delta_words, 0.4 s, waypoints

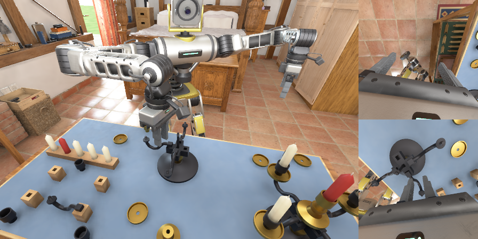R -49 342 373, 0 100 0, -51 0 -86, 24. L 466 322 680, 0 100 0, -45 0 -89, 110. Base. Camera 488, 1 59 81, 100 -1 0

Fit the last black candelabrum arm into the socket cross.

R left 49 down 10 near 38 cw 39 B500500500
